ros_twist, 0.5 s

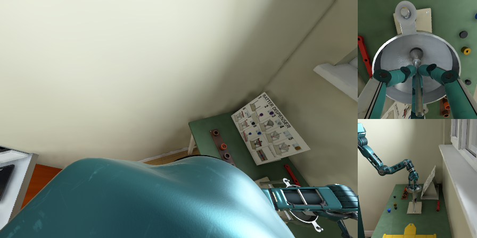R 330 -459 214, 1 3 -100, -14 99 3, 7, tips 0 -11 152, 10 6 153, -10 6 153. Base. Camera 90 34 875, 46 26 -85, 50 -87 0

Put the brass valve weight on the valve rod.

twist: {linear: {x: 0.000, y: 0.000, z: 0.105}, angular: {x: -0.05, y: 0.01, z: 0.00}}
gripper: {position: 0.042}
thumb: {thumb_x: 0.000, thumb_y: -0.035, thumb_z: 0.001}
index: {index_x: 0.033, index_y: 0.019, index_z: -0.001}
middle: {middle_x: -0.031, middle_y: 0.019, middle_z: -0.001}
cmd_vel: {linear: {x: 0.000, y: 0.000}, angular: {z: 0.000}}
